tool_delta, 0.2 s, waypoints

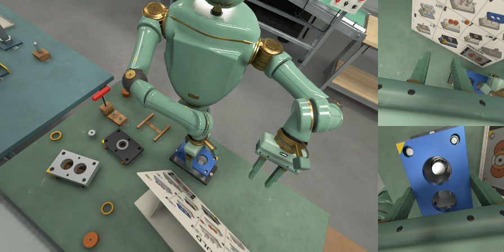R 133 702 322, 14 99 -8, -55 1 -83, 96. L 269 487 166, -21 89 -41, -88 0 47, 37. Base. Camera 798, 12 83 55, 99 -14 0

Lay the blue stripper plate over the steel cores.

R499500504500500500490 L500500500 B500500500
